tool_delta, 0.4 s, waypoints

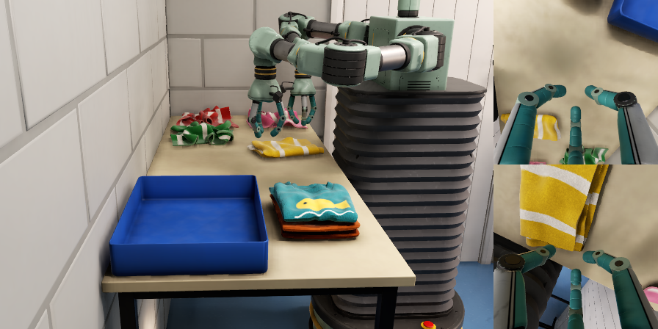R 202 416 1765, 2 99 -10, 0 10 99, 41, tips 0 -43 146, 18 11 146, -18 11 147. L 52 357 1380, 0 100 1, -64 0 -77, 35, tips 0 25 147, 22 -13 147, -22 -13 147. Base. Camera 506, 0 31 95, 100 -1 0

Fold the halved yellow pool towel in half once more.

R512514520523495472499t500500500i499500500m501500500 L500500500t500499500i500500500m500499500
